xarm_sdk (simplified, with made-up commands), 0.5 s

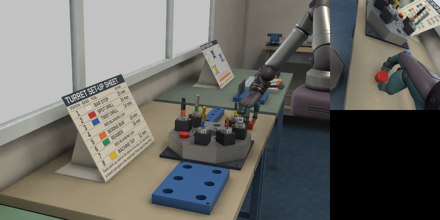R 372 -102 35, 0 1 -100, 34 94 1, 33, tips 15 21 124, 24 68 125, 6 68 125, -10 40 66, -21 39 59. Base. Camera -185 1636 590, 48 -83 -27, -86 -50 2
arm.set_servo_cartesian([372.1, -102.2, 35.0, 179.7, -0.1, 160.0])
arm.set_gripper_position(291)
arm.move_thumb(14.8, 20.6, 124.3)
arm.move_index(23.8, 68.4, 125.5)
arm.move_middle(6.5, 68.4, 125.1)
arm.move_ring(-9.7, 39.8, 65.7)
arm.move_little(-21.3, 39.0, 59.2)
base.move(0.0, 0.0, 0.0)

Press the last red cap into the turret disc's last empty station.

arm.set_servo_cartesian([374.2, -93.5, 69.7, 179.7, -0.2, 161.8])
arm.set_gripper_position(130)
arm.move_thumb(16.9, 48.0, 116.9)
arm.move_index(21.8, 53.7, 121.1)
arm.move_middle(5.8, 57.1, 120.7)
arm.move_ring(-9.7, 40.2, 60.5)
arm.move_little(-20.3, 39.5, 55.4)
